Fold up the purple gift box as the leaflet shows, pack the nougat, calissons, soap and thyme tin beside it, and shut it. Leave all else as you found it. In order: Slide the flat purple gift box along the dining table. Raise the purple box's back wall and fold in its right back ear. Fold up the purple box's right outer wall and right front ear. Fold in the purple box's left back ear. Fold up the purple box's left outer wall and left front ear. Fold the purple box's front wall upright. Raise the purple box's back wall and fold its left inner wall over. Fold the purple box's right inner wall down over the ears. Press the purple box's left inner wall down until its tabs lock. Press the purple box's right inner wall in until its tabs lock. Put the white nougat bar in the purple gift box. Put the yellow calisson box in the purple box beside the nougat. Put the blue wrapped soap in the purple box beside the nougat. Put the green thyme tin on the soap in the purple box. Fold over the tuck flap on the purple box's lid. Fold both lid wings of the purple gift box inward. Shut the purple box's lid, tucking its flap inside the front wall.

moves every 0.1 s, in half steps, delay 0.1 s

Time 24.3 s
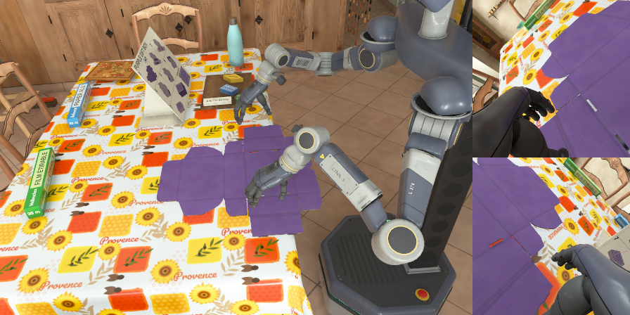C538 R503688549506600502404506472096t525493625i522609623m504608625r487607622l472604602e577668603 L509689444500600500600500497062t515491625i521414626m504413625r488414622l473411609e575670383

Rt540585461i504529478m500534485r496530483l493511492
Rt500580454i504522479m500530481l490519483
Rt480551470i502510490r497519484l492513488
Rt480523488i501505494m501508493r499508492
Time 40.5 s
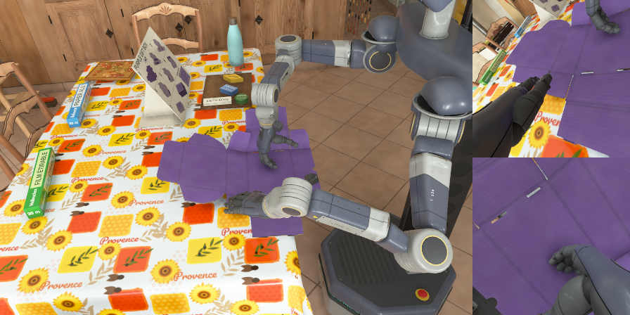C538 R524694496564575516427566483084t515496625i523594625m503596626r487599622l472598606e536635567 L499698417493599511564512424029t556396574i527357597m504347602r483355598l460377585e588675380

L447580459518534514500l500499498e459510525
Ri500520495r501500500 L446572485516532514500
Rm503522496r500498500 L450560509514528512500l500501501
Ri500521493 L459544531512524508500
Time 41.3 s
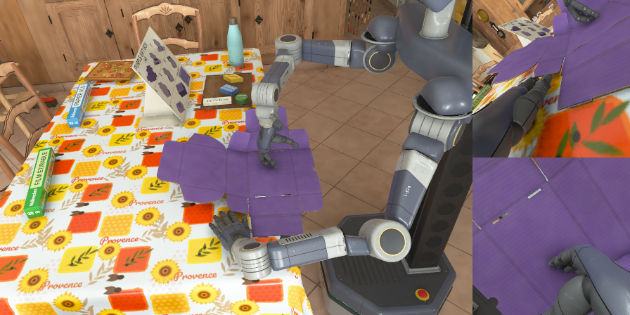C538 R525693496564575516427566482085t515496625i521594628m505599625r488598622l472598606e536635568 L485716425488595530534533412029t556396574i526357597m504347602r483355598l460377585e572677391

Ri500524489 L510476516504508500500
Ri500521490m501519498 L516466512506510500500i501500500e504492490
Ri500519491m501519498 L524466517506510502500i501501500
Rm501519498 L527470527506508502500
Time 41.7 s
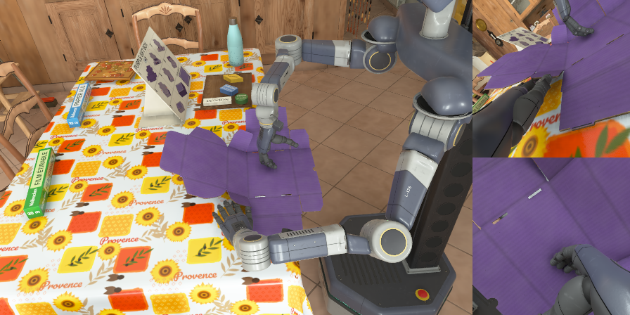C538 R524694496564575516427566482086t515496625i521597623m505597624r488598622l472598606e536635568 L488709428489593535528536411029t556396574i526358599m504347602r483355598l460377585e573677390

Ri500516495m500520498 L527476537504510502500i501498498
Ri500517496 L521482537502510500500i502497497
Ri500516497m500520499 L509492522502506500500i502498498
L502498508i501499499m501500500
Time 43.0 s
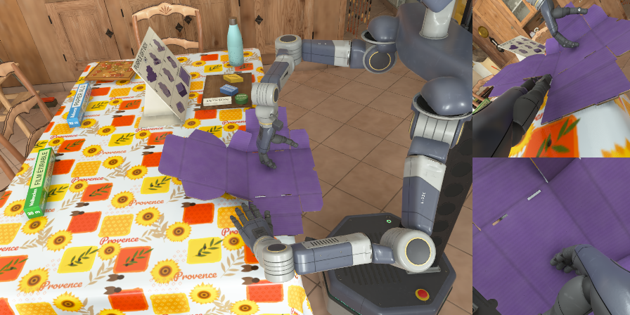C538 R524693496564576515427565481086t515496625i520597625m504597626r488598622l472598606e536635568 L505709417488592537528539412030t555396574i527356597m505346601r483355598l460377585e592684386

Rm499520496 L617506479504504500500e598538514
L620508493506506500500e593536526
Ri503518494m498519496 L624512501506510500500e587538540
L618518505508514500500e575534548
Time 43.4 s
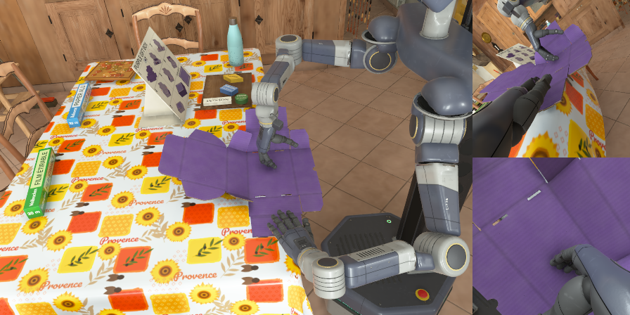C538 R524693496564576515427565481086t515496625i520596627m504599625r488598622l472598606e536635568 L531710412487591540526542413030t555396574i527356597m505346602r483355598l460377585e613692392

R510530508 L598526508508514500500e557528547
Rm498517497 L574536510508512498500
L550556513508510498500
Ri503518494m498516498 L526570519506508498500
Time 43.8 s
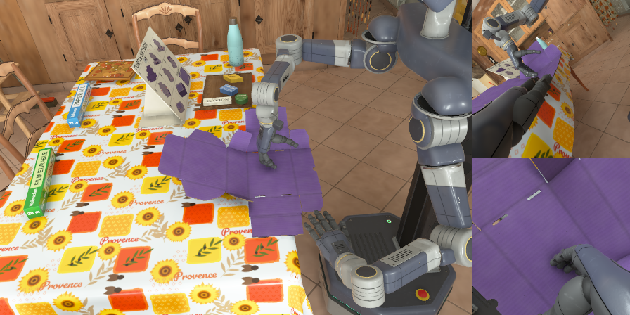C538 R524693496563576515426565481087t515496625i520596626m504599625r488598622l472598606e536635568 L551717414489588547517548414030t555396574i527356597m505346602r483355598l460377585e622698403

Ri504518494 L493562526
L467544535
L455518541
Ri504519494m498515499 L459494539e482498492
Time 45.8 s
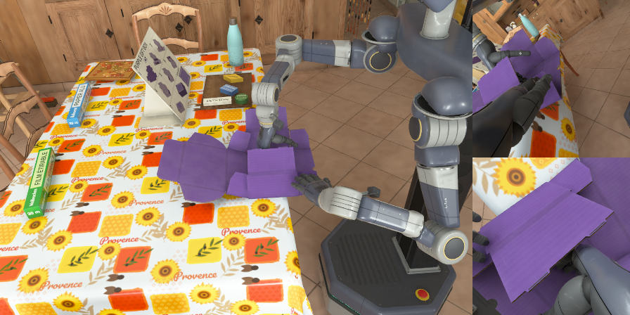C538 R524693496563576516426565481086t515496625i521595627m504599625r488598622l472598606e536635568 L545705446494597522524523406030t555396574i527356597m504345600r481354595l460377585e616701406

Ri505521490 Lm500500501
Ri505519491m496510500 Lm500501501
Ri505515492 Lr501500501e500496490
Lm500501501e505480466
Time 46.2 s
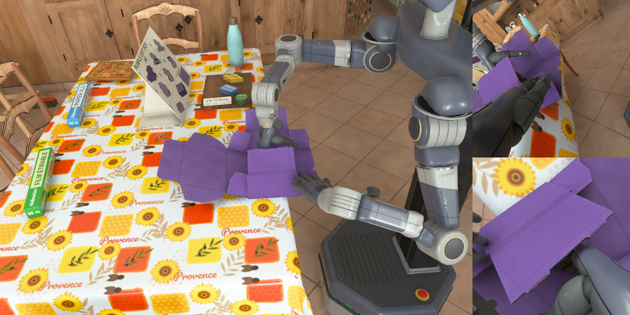C538 R524694496563576516426565481086t515496625i522597623m504597625r488598622l472598606e536635568 L545706446494597522524523406031t555396574i527356597m505345600r482354595l460377585e616700405

Ri503513496 Lm500501502r501501502e511464442
Ri502513498 Le512454432
Rm499516500 Lm500501501r501502502e508448430
Ri501512499m499516499r499500500 Lm500501501e506442432
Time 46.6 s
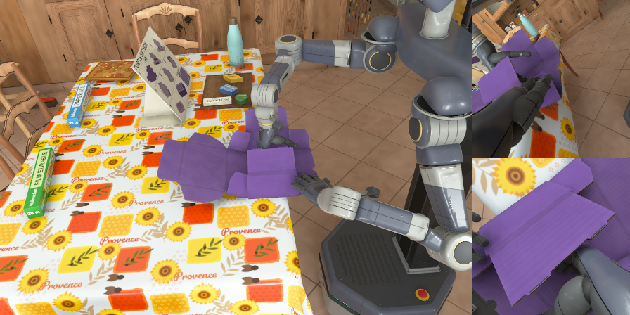C538 R524694496564576516427566482085t515496625i523597622m502594626r488598622l472598606e536635567 L545706446494597522524523406030t555396574i527356597m505345601r482354596l460377585e618691391

Ri501512500m500517499 Lm500501501e502438436
Ri500512499 L500504502r501502502e497434440
Ri500512499m501517498 Le493430444
Rm501517498 Lm500499498r501502503e489428448
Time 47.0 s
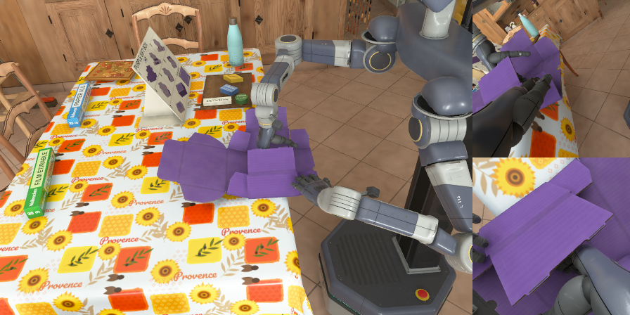C538 R524694496563576515426565482085t515496625i522597624m502596626r487598622l472598606e536635568 L545706446494597522524523406029t555396574i527356597m505348604r482354596l460377585e619677378

Ri499512498m502517498r501500500 Le485424452
Ri499513497m502517497 Lm500498497r501503503e481422458
Lr501503503e477422463
Rm502516497 Lm499498495e473422469
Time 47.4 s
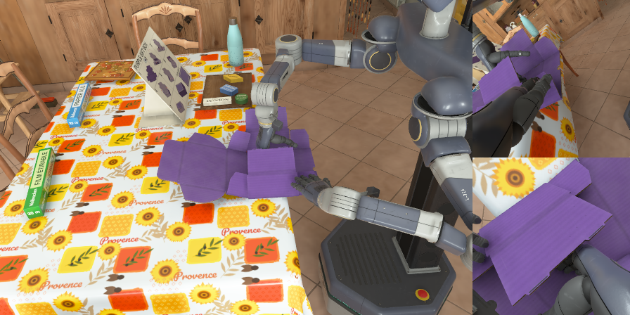C538 R524694496563576515426565481086t515496625i522596626m503597626r488598622l472598606e536635568 L545706446494597522524523406029t555396574i527356597m505349605r482354597l460377585e615660369

Rm503516498 Lm499497495e471420473
Ri498514497m503515498 Lm500497494e468422479
L498500486506504500500m500498495r501503503e494462492
L495496458520510504500m500499497r501503504e534528509
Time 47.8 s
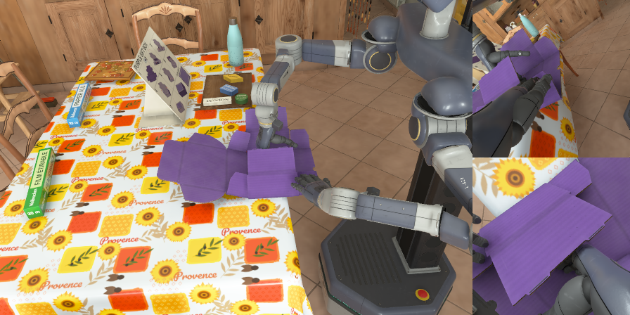C538 R524693496563576515426565481086t515496625i522596627m504599625r488598622l472598606e536635568 L545706446494597523524524406030t555396574i527356597m504346599r482355597l460377585e612647365

Ri498515495 L496504434528514507500m501500500e550558517
L502522420526514507500m500498499e538554519
Ri498515494m501513499 L510544424520512504500m500499501r500499499e524546519
Rm501512499 L519564442514510502500m500501503r499498497e512544518
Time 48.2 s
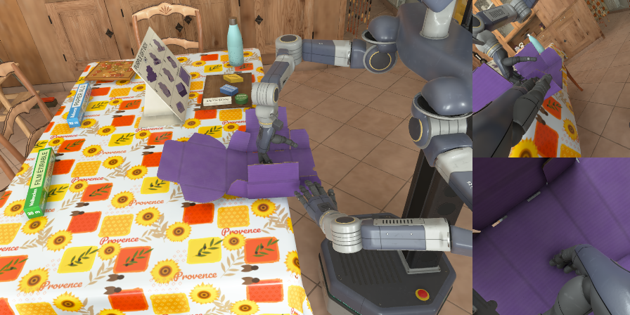C538 R524694495563576515426565481086t515496625i521596626m505599625r488598622l472598606e536635568 L545708432493591542514542410031t555396574i527356597m504344597r483357600l460377585e621659369

R512528510506498484500i498516494m500512499 L527576473508510500500m500503505e504540516
R510524510506496480500i498516495m500512500 L530578503504510500500e502538516
R510520510507496478500 L529562539500508500500e504532516
R508518510509496476500 L524536577e504524514
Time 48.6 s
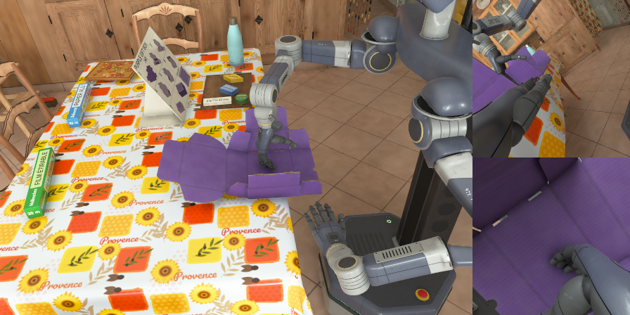C538 R523693495565574517429568480087t515496625i521597624m505599624r488598622l472598606e536635566 L551724428495588548508548413030t555396574i527356597m504346601r482356598l460377585e623667373

R510518510507496478500m500511501 L520516603500504498500e498522512
R510520510 L515502614500502500500e484512504
Rm500509501 L511494610e478506499
Ri499514497 L512492594e478510503
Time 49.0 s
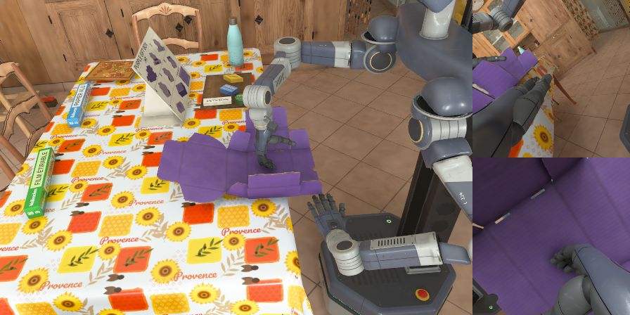C538 R523693496569570520434572480088t515496625i521598624m505599624r488598622l472598606e535635564 L555727450497588548506548412030t555396574i527356597m504346602r482355597l460377585e620670374

Rm499509501 L510488576
Ri499513497 L511482560
Rm499508501 L509472544
L507458532
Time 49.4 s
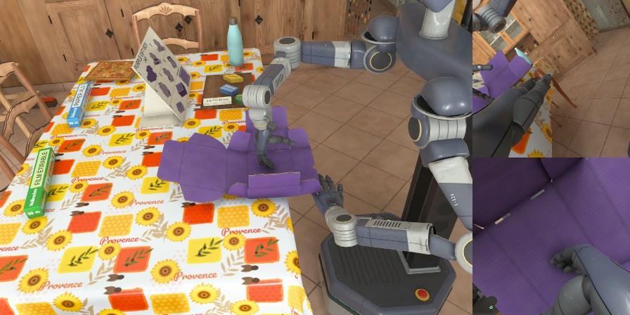C538 R523693496569569520434572480086t515496625i520597626m504598626r488598622l472598606e535635564 L557725466497588548507548413030t555396574i527356597m504346602r482355597l460377585e616672374

Rm500509500 L500450520e480476486
Ri501516495 L488444512e476478485
L476446505e474488491
Rm500510499 L464456501e468494495
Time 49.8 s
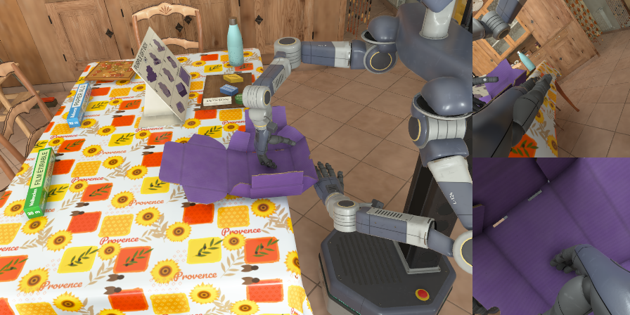C538 R523693496570569520434572480085t515496625i520596626m504597626r488598622l472598606e535636564 L557714469497587549507549413030t555396574i527356597m504346602r482355597l461378586e613669372

Ri501517495 L458468499e462494497
L458480499
R516522508502500500500i502517495 L468488499l497499498
R522524513498498514500m499510499 L482494498
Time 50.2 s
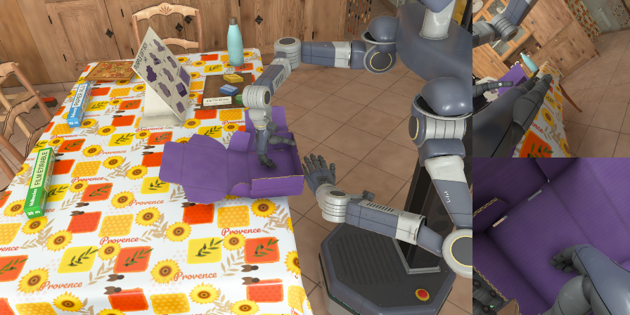C538 R523693496569569520433572480085t515496625i520596626m504597626r488598622l472598606e535635565 L549709470497588548506548413030t555396574i527356597m504346602r482355597l463379587e606668372

R528524515493496524500 Ll495498497
R528526515493494526500t500505501i501504499m500503499e515498540 Ll495497496
R522524513496496518500t500513502i500495501m500497500 Ll495497496
Rt501520501i500489501m500494500 Ll494497495
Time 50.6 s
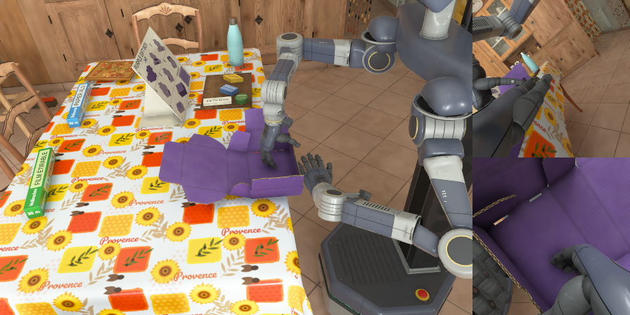C538 R526694497553583517421555475086t515497625i520598625m504599625r488598622l472598606e538634572 L548708470497588548505548412030t555396574i527356597m504346602r482355597l462379587e605668372

Rr500495500l500496502
Rt500513500i500492501m500496500r500494500l500495502 L494498498
Rt499504500i500499500r500494500l500495502 Ll496499498
R504510508500490498500t499497500i500504500m500502501 Ll496499498
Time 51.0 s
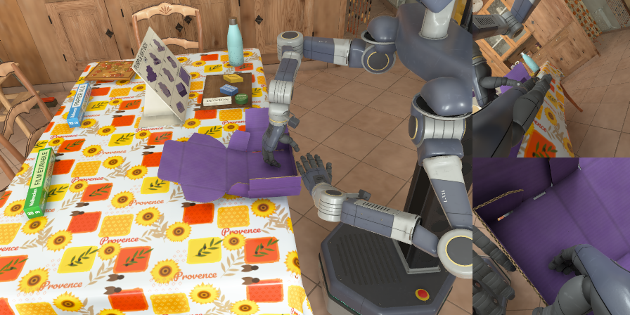C538 R527696497550585516419553474064t516509626i520586627m505591625r488592622l472594608e538634574 L548708470496588548505548412030t555396574i527356597m504346602r482355597l459377584e605668372

R506510514498472504500t499495499i501505499m500504500 Ll497499498
R508510518498462508500t499495499i501506499 L500504486
R508510520498458508500t499499499i500503499m499502500r500497500l501497501 L505508466
R502510516498466504500i500501500m499500501r500496500l501496501 L507510446500498498500l498501501
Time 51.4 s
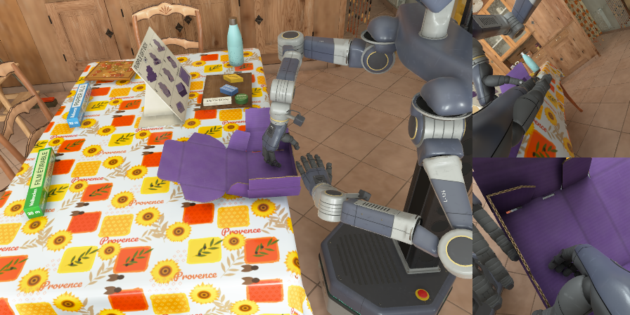C538 R527696500541588524424548456072t516503625i521589626m505592625r488590622l472592608e540635578 L548708468496588548505548412030t555396574i527356597m504346602r482355597l459376582e608668372

R490510508t499501500m500499500e502500502 L510508430500496496500l499501502e548486495
R478508501502496498500 L516502412498492490500l500500501e556470489
R474508499t497501500i500502500m500502500 L527496393494486480500l502501502e566458490
R474506495 L531492379495480474500l503501502e570450492
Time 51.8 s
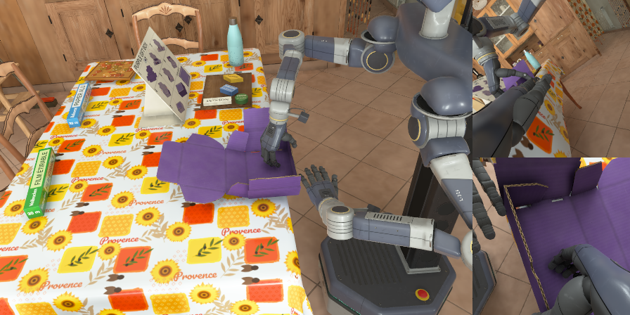C538 R524697500537589527428546447073t516500624i521586626m504589625r488587622l473588609e540635577 L552709450499588547512547413030t555396574i527356597m504346602r482355597l457376583e622662370

R474506493 L533490371495478472500e562446493
R474506493 L525486379495478468500e540448493
R472506495 L512484400499478462500e514454490
R472506495i500505500 L482480420501476458500e468456481
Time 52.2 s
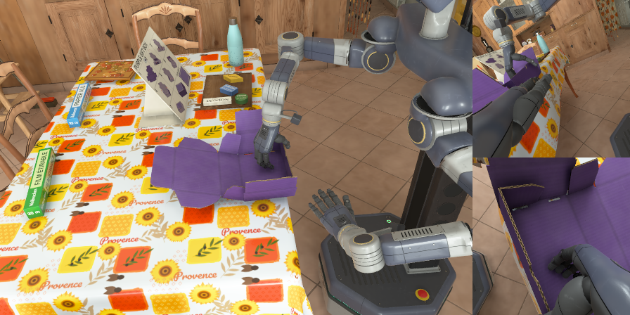C538 R518697498537589527428546447073t515499624i521585626m504589625r488587622l473588609e539635574 L558706423511588546537539416030t555396574i527356597m504346602r482355597l460377585e631652369

R474506495 L438474432503476454500e425462474
R482510498 L407472452503478452500
R496516500 L395472477503478454500e388500489
R504518504 L390474495501482458500e388522503
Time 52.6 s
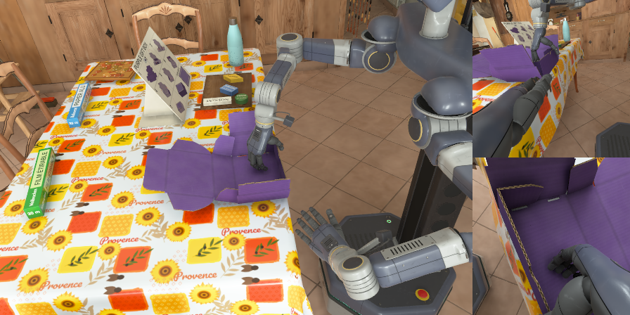C538 R514697496537589527428546447073t515498624i521584626m504588625r488587622l473588609e538635572 L544701410532579552562523425030t555396574i527356597m504346602r482355597l460377585e611647365

L388480503501486460500e380528515
L386488507501488462500e373516527
L388494507499490466500
L404496508499494472500e383506547
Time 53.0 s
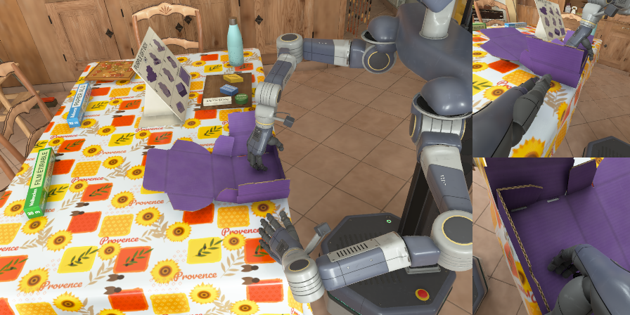C538 R514697496536590526428544447072t515498624i521583626m504587625r488587622l473588609e538635572 L520696411549566557574503433030t555396574i527356597m504346602r482355597l460377585e583650370

L448498505500496484500
hold
L502500500498500502500
hold
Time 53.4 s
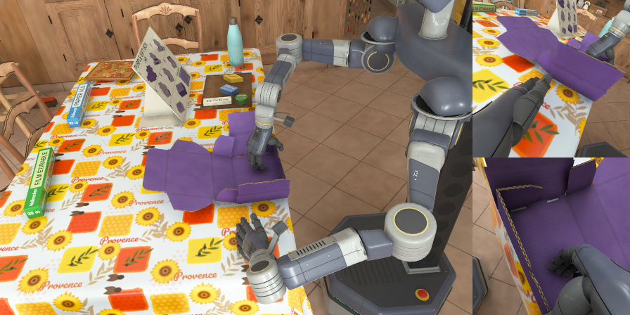C538 R514697496536590526428544447072t515498624i521583626m504587625r488587622l473588609e538636572 L510695411554560559576496435030t555396574i527356597m504346602r482355597l460377585e575651374

hold
Lt501500500i499501501
Lt514512507i497507508m500513511r500503504
Lt523539524i493519517m499554524r501528519l501513511
Lt509568541i491525520m500595502r505579515l508551518
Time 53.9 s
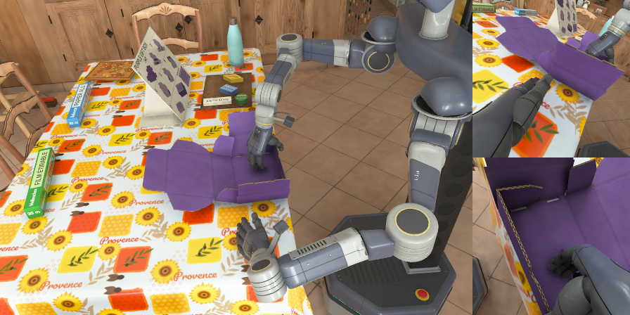C538 R514697496536590526428544447072t515498624i521583626m504587625r488587622l473588609e538636572 L510696411554561558576496435030t564403579i525361602m504356610r482358601l460378586e575651374

Lt470586543i492524516m502589461r507596475l516578493
Lt440579526i495521511r506567448l516564463
Li498513506l516527459
Lt473523497m501502493
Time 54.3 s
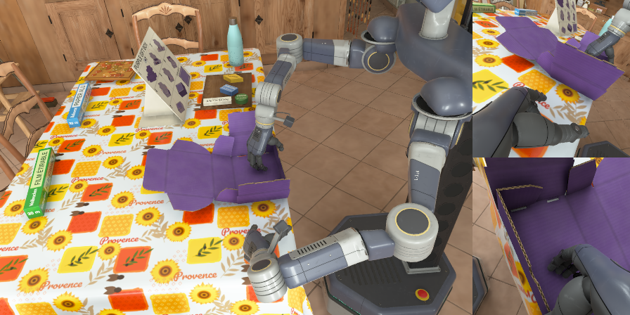C538 R514697496536590526428544447072t515498624i521583626m504587625r488587622l473588609e538636572 L510696411554561558576496435061t532499626i515391622m506456581r490460575l478460573e576651374

Lt491508498m500500495r500500496
Lt496503499m500500496l501500498
Le500522506
Le502542512
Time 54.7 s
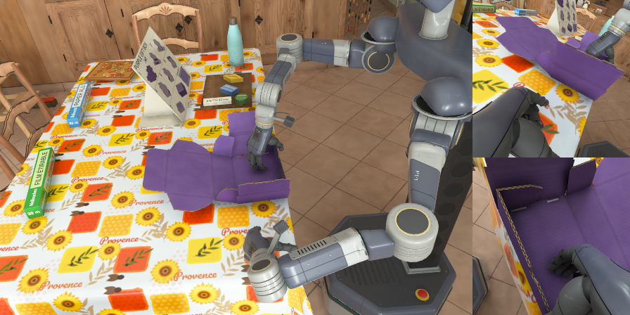C538 R514697496536590526428544447072t515498624i521583626m504587625r488587622l473588609e538636572 L510696411554561558576496435072t516512623i515395624m506456575r490460567l479461561e576651374

L500500502e500542514
Le498536514
Le496538518
Le496536520
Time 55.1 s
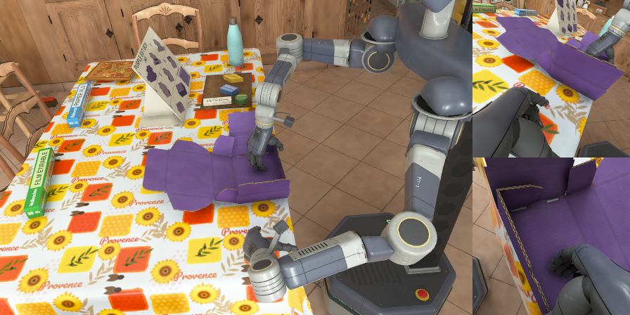C538 R514697496536590526428544447072t515498624i521583626m504587625r488587622l473588609e538636572 L510695411553561558576496435071t515512623i515395624m506456575r490460567l479461560e576662378

Le494532520
Le491532522
Le489532524
Le487530526
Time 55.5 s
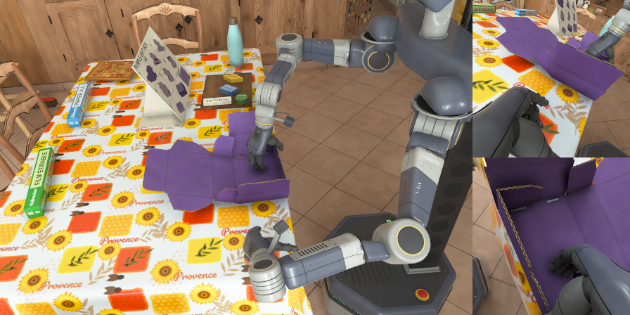C538 R514697496536590526428544447072t515498624i521583626m504587625r488587622l473588609e538636572 L510695411553561558576496435071t515512623i515395624m506456575r490460567l479461560e575669383

L476496507502490490500
L433488520507470470500
L409484532509456458500
L413488540509452456500
